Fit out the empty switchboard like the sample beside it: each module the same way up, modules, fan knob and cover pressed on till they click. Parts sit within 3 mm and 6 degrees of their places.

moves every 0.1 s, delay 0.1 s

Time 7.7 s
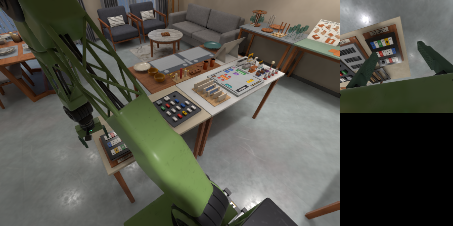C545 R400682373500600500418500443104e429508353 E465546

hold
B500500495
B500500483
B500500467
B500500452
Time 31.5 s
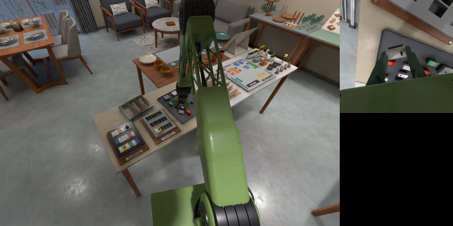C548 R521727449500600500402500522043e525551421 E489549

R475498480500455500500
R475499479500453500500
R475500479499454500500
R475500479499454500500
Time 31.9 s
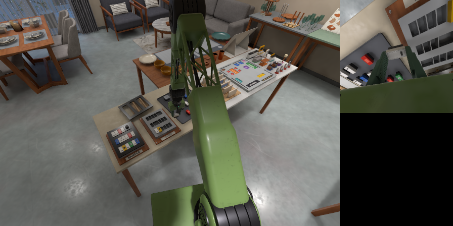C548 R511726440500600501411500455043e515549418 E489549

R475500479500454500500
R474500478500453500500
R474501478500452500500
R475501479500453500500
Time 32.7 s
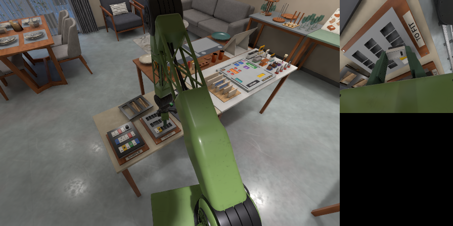C548 R489726422500600500533500406043e492548411 E489549

R493504493500483501500
R497505496500488500500
R499506499500493499500
R500504500501497500500
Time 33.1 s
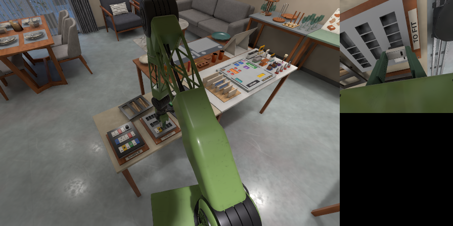C548 R487727420499600499553500415043e490549411 E489549

R500501500501499500500
hold
hold
hold
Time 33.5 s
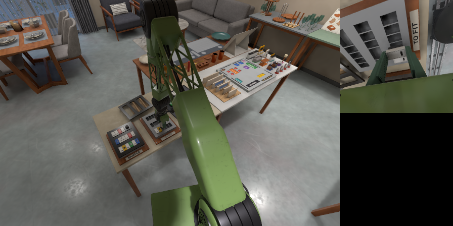C548 R487728420499600499555500417043e490550412 E489549

R500508499501500499500
R500516499
R499517500
R500513500
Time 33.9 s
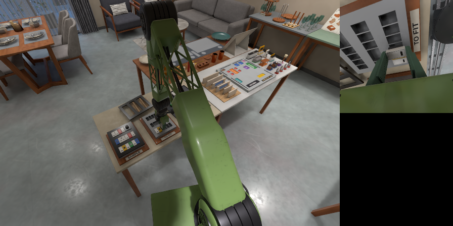C548 R487733419499600500555500417043e489555414 E489549

R500511500
R500512500
R500513500
R500514500
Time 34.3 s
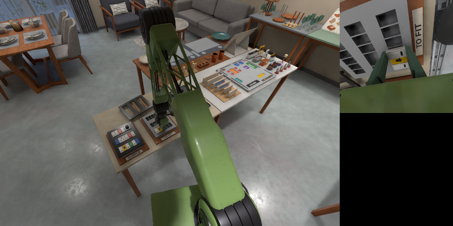C548 R486737419500600500555500417043e488559416 E489549

R500514500500500500504
hold
R500506500
R500500500
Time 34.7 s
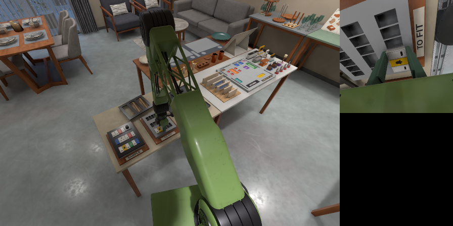C548 R486739420500600500555500417043e487560417 E489549

R500499500
hold
hold
R500499500500500500510
R500499500500500500509
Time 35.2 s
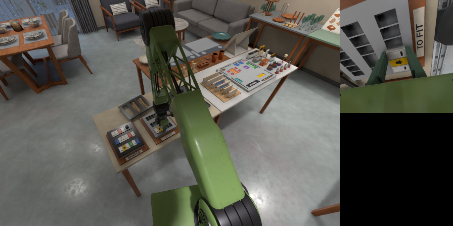C548 R486738419500600500555500417044e488559416 E489549

hold
hold
R500493502500500500507
R501481504
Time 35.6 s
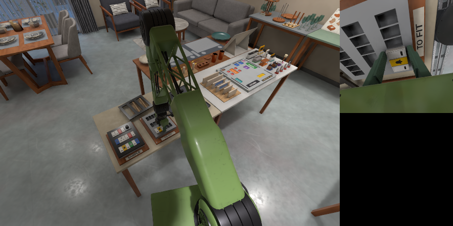C548 R486738419500600500555500417053e488558415 E489549

R502478506
R502487508500499500500
R501496510
R502498510
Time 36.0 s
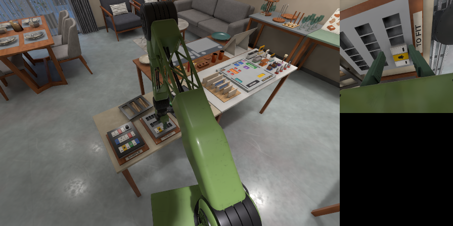C548 R487731422500600500556500417060e491552413 E489549

R503497509
R503498509
R502498510
R502497510
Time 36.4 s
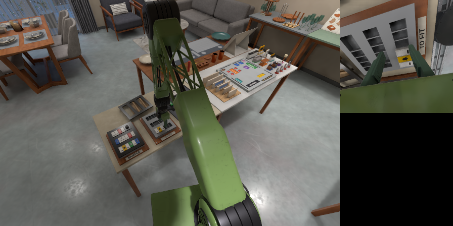C548 R488730427500600500556500417060e493552414 E489549

R503497509
R503498509
R504498517500499499500
R508499537500498500500
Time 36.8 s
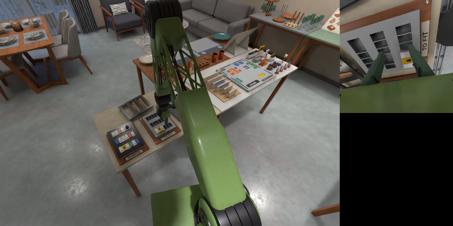C548 R489729430500600500556500417060e495551414 E489549

R513499552500498500500
R515500558500498500500
R514500558
R513500558501498500500
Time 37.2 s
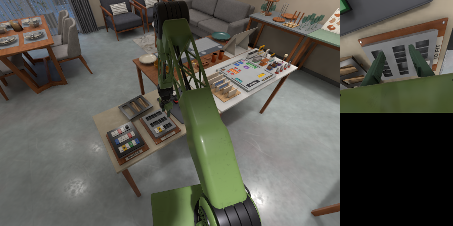C548 R494728453500600500559500419060e504556420 E489549

R514500557501498500500
R513501553500498500500
R511505547500498500500
R508508537501498500500
